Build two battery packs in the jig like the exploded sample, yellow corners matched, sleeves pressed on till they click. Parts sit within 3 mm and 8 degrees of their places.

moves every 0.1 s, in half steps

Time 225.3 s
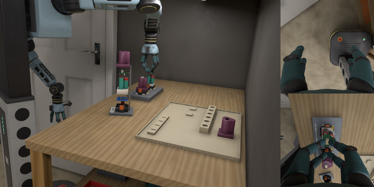C516 R518565575501600499594498465005t519489632i519510631m481506630r481494630e509484504 L384661607500600500564500423112t519566631i519434631m481434631r481566631e338545611

hold
hold
hold
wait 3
R500500497
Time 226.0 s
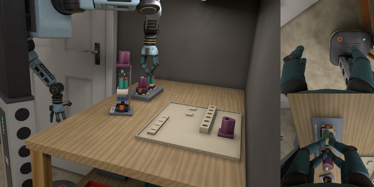C516 R518567576501600499594498465005t519489632i519510631m481506630r481494630e509485505 L384661606500600500564500423112t519566631i519434631m481434631r481566631e338545611

R499500496
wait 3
R499498498
hold
R500496500501500502500
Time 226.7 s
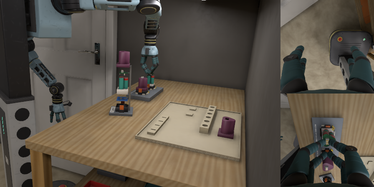C516 R518567576501600499594498465005t519489632i519510631m481506630r481494630e509485505 L384661606500600500564500423112t519566631i519434631m481434631r481566631e338545611

R499498498
R499502498
R499508498
R499510498
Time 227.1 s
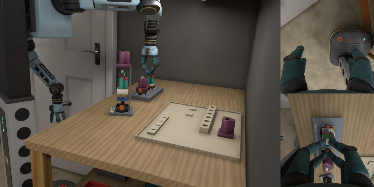C516 R518567576501600499594499465005t519489632i519510631m481506630r481494630e509485505 L384661606500600500564500423112t519566631i519434631m481434631r481566631e338545611

R499510498
R499510498
hold
hold
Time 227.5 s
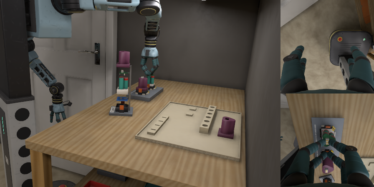C516 R518569576501600499594499465005t519489632i519510631m481506630r481494630e509486505 L384661606500600500564500423112t519566631i519434631m481434631r481566631e338545611

hold
hold
Rt500504499i500496499m500497499r500503499
R497498500t500501500i500499500m500501500r500501500
Rt500498500i500502500m500502500r500498500
